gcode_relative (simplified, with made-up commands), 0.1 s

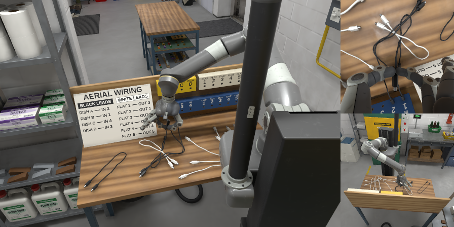R 420 404 128, 2 10 -99, 11 99 10, 0, tips 0 -16 158, 30 115 165, 0 6 161, -30 115 165. Base. Camera -558 301 944, 80 7 -59, 5 -100 -4

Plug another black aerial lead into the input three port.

G91 G1 X-0.6 Y1.5 Z28.8 A4.1 B-0.4 C1.3 S0.3
